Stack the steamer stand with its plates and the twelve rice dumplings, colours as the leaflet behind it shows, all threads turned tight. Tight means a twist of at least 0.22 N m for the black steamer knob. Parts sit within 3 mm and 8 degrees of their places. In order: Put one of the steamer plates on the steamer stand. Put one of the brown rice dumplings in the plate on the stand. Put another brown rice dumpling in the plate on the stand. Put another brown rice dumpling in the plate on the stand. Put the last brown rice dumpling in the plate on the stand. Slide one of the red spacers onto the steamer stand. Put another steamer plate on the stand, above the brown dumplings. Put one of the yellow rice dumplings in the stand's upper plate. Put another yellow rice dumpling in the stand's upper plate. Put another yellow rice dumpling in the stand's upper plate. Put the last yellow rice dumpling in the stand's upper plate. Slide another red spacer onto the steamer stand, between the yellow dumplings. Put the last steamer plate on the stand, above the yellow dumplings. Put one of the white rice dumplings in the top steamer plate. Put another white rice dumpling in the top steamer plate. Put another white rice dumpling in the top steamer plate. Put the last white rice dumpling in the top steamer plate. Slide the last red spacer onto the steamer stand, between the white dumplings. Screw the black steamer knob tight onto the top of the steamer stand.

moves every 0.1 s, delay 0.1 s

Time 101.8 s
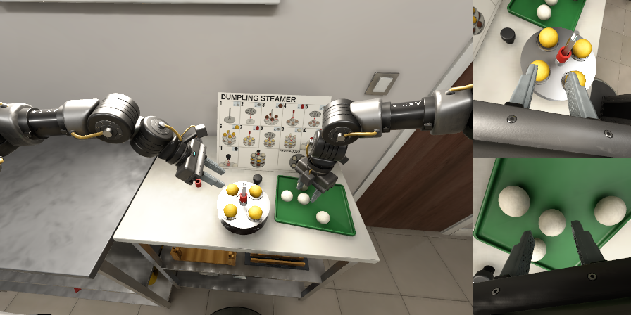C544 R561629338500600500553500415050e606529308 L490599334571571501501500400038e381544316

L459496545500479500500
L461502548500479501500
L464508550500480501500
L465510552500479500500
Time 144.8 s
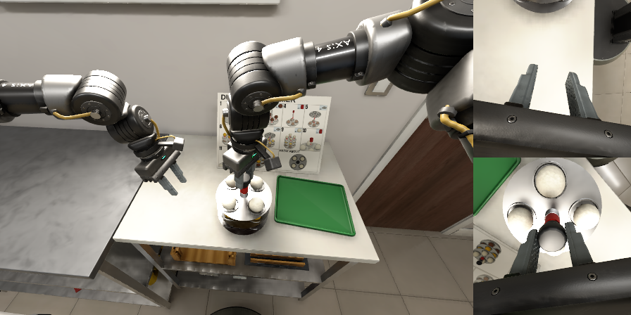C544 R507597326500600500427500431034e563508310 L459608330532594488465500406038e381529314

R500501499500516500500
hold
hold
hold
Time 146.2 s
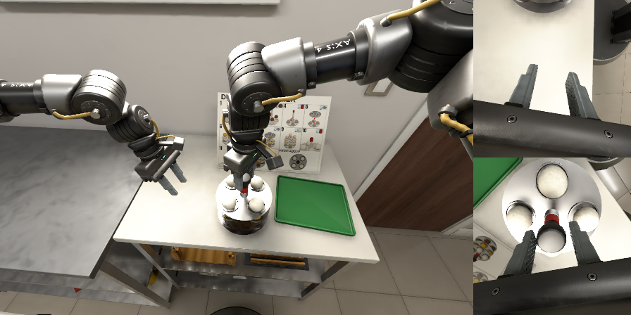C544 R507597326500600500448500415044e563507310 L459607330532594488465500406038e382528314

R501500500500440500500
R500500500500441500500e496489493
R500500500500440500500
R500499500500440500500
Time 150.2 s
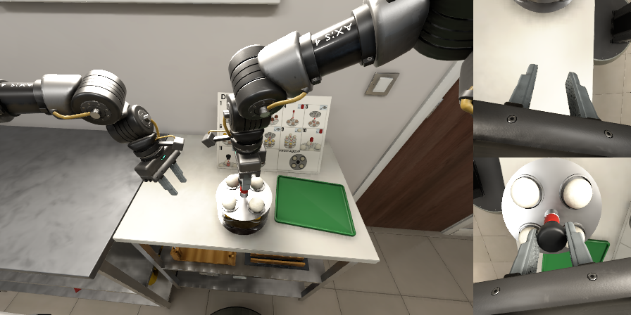C544 R507597326500600500498500600034e558496303 L459607330532594488465500406038e381528314

R500499499500561500500
R500499499500561500500
R500499499500562500500e505509506
R500499499501561500500
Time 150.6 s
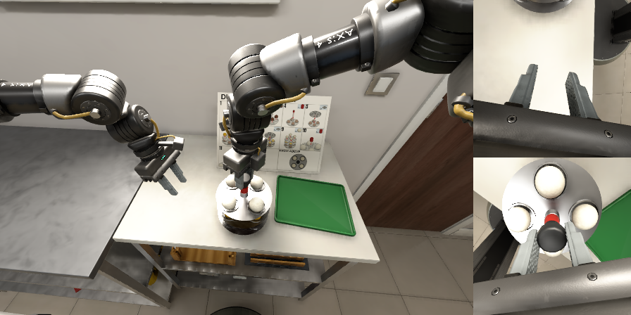C544 R507597326500600500573500569034e561501306 L459607330532594488465500406038e381528314

R500499499501561500500
R500499499500561500500
R500499499500561500500
R500499499500561500500e503509505
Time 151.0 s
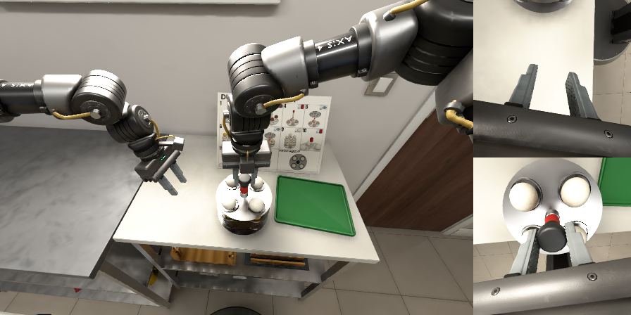C544 R507597326500600500600500493034e562505309 L459607330532594488465500406038e381528314

R501499499500561500500
R501499499500560500500e501502501
R501499499500560500500e500499499
R500499499500561500500e499497498
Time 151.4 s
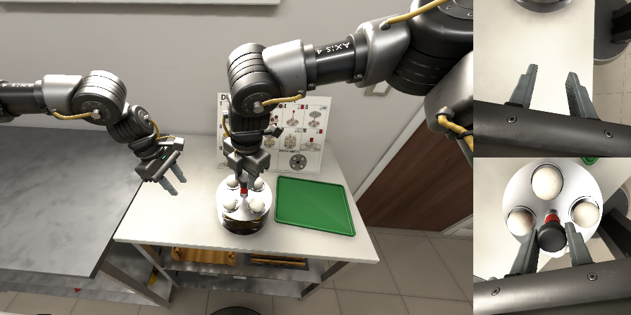C544 R507598326500600500562500421034e564509310 L459608330532594488465500406038e382529314

R501499499500561500500e500498499
R501499499500560500500
R501499499501561500500e500499500
R501499499501561500500e500498499
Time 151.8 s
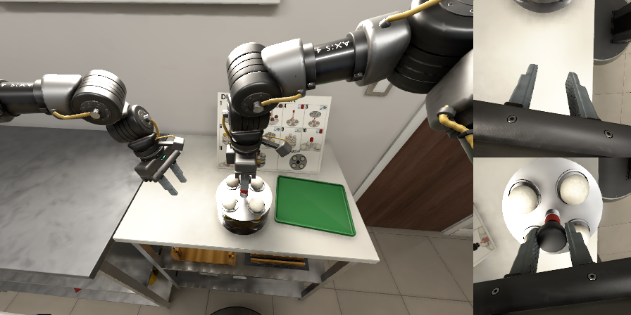C544 R507597326500600500485500401034e563508310 L459607330532594488465500406038e382528314

R501498499501561500500
R501498499501561500500
R501498499500548500500e502507503
R501498499500527500500
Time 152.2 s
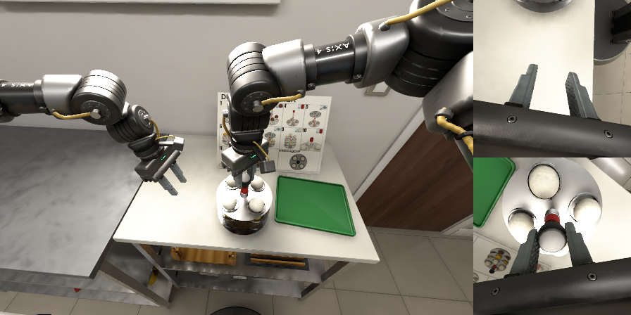C544 R507597326500600500417500444034e564510311 L459607330532594488465500406038e382528314

hold
hold
hold
R501498499500500500510
hold
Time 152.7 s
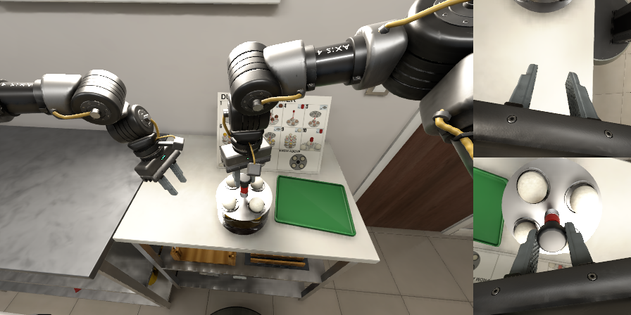C544 R507597326500600499406500466034e564511311 L459607330532594488465500406038e382528314

hold
hold
R500500500500487500500
R499501500500465500500
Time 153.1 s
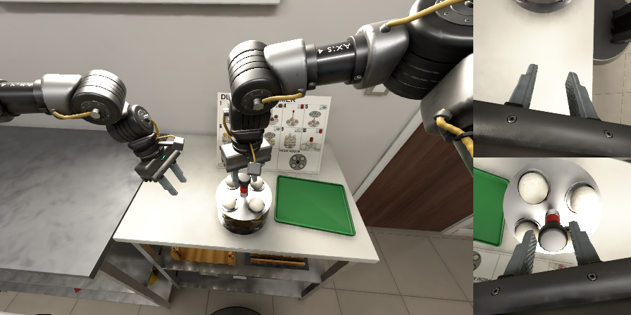C544 R507597326500600500406500465044e564511312 L459607330532594488465500406038e381528314

R499500500500448500500e496489495
R500500500500441500500
R501499500500439500500
R500500499500439500500
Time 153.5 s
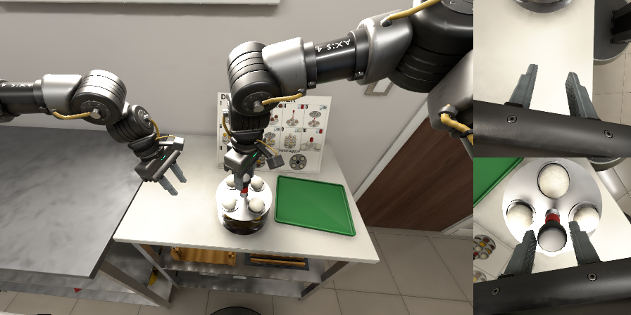C544 R507597326500600500450500413044e563507310 L459607330532594488465500406038e382528314

R500500500501440500500e495487493
R500500500501440500500
R500500500500439500500
R500499499500440499500
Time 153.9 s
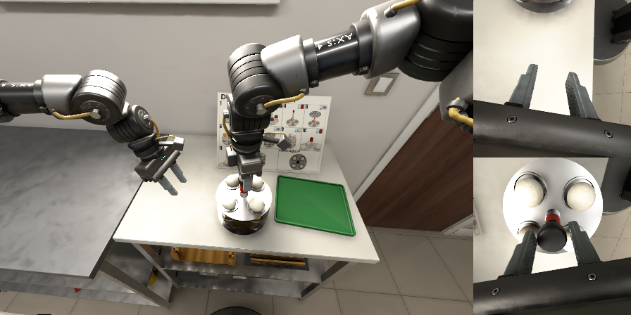C544 R507597326500600501530501405044e562503308 L459607330532594488465500406038e382528314

R500499500500439500500e494487492
R500500500500439500500
R501500500500439500500
R501500500500439500500
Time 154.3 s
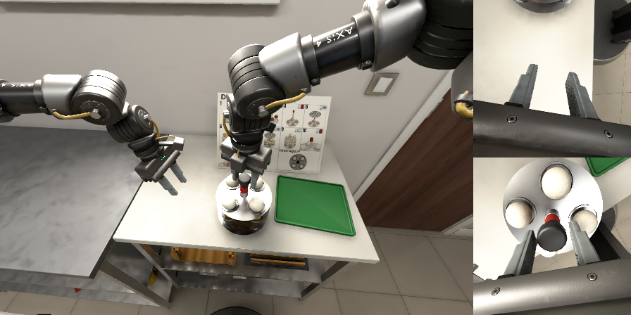C544 R507597326500600500590500457044e559499305 L459607330532594488465500406038e381528314

R500499500500439500500e492488491
R500500500500439500500
R500500499500440500500
R500500499500440500500
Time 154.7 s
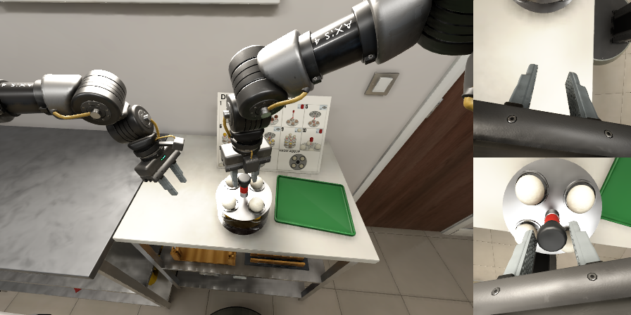C544 R507597326500600500592500538044e557494302 L459607330532594488465500406038e381528314

R500499500500440500500
R500499500500439500500e495494495
R500500500500439500500
R500500500500440500500e500500500
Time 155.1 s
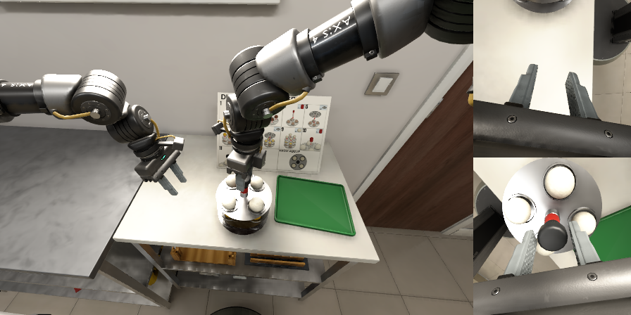C544 R507597326500600500534500594044e554491300 L459607330532594488465500406038e381528314

R501500500500440500500
R501500500500440500500e502502502
R501499500500439500500
R500500500500439500500e501502502
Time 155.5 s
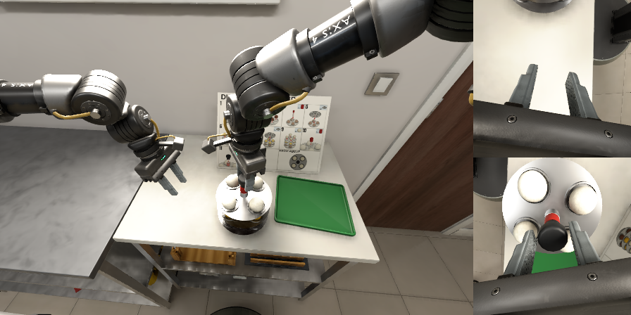C544 R507597326500600500454500589044e554491299 L459607330532594488465500406038e381528314

R500500500500440499500
R500500500500440500500
R500499500500451500500
R500500499500474500500
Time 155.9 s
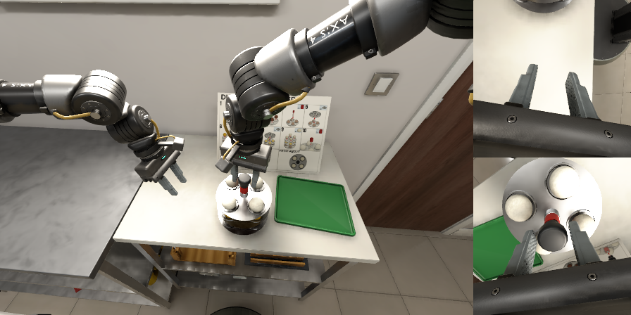C544 R507597326500600500404500528044e553490298 L459608330532594488465500406038e382528314

hold
R500500500500499500500
R500500500500500500460
R500499500500500500460
R500499500500500500460
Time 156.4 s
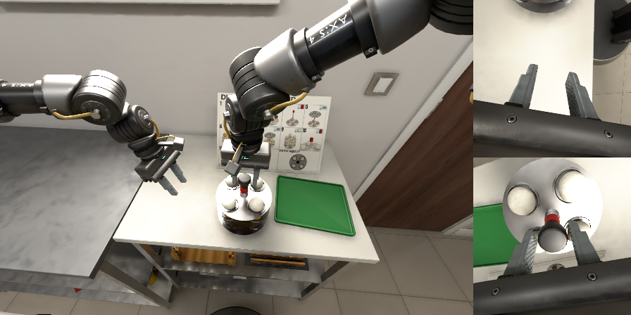C544 R507597326500600500401500514044e551489297 L459608330532594488465500406038e381528314

hold
hold
hold
R500500500500500500463
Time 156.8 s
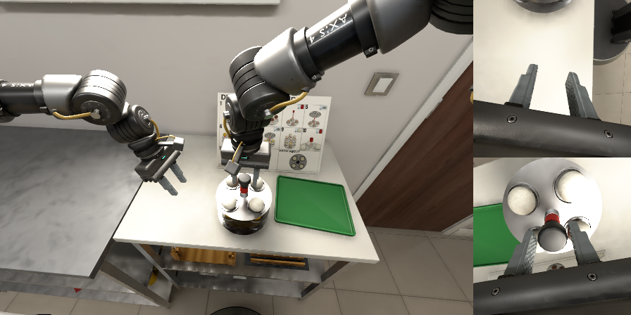C544 R507597326500600500401500513037e552489297 L459607330532594488465500406038e382528314

hold
R501500500500513500500
R501500500500535500500
R501500500500553500500
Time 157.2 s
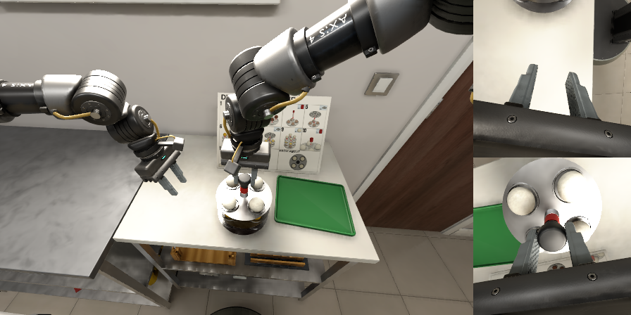C544 R507597326500600500402500518034e552489298 L459607330532594488465500406038e382528314

R501500500500560500500
R501500500500561500500
R501500500500561500500
R501500500500560500500
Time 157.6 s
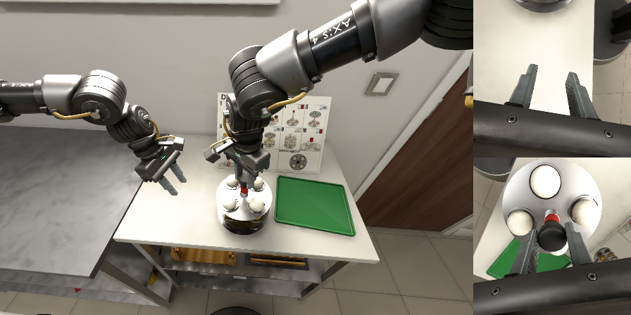C544 R507597326500600499441500581034e556493301 L459607330532594488465500406038e382528314

R501500499500560500500e507509507
R501500499501561500500
R501500499501561500500
R501500499501560500500
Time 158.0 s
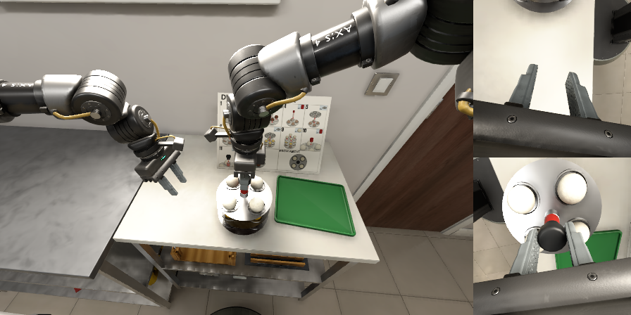C544 R507597326500600499520501598034e559498304 L459608330532594488465500406038e382528314

R501500499501560500500
R501500499501560500500e505510506
R501500499501561500500
R501500499500561500500
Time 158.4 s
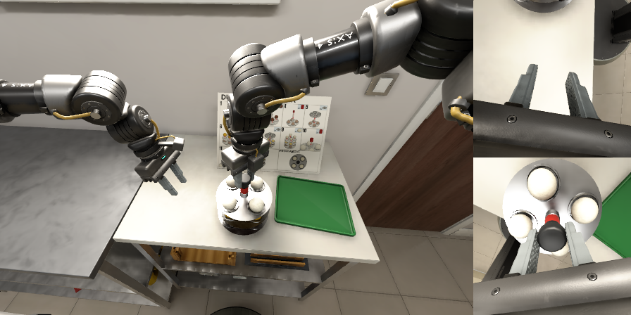C544 R507597326500600500585501552034e562502307 L459608330532594488465500406038e382529314

R501500499500561500500
R501500499500561500500e502509504
R500500499500560500500
R500500499500560500500e500505502
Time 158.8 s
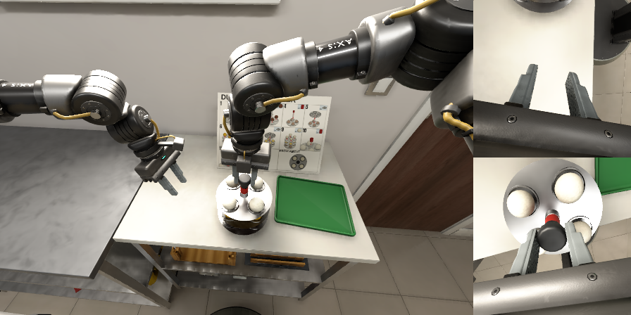C544 R507597326500600500596500472034e563507309 L459607330532594488465500406038e382528314

R500500499500560500500e499501501
R500500499500561500500
R500500499500561500500e500499500
R500500499500561500500e499498499
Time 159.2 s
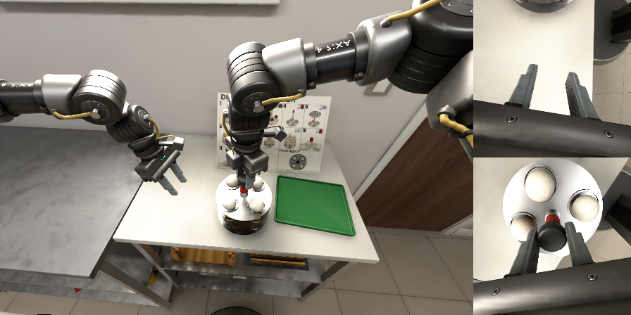C544 R507597327500600500545500410034e563508310 L459607330532594488465500406038e381528314

R500500499500560500500
R500500499500560500500e500499499
R500499499501561500500
R500499499501561500500e501504502
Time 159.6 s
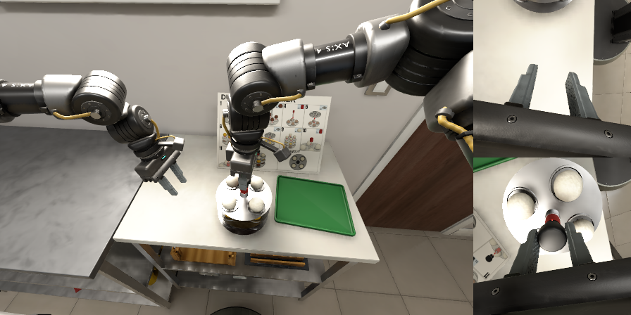C544 R507597326500600500465500406034e563508310 L459608330532594488465500406038e381528314

R500499500501561500500e501502501
R500499500501548500500e499496498
R500499500501526500500
hold
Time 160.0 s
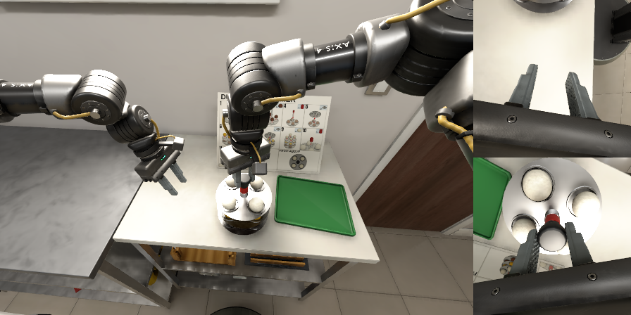C544 R507597326500600499409500459034e563509310 L459607330532594488465500406038e381528314

R500499500500501500500
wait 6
R500498500
hold
hold
R500498500500500500510
hold
hold
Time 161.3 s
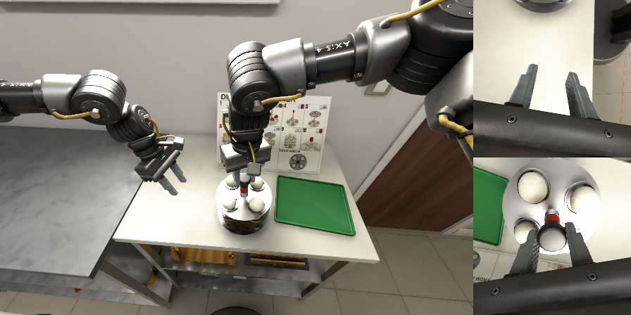C544 R507597326500600500406500465034e563508310 L459607330532594488465500406038e381528314

hold
R501500499
hold
R500501500500488500500
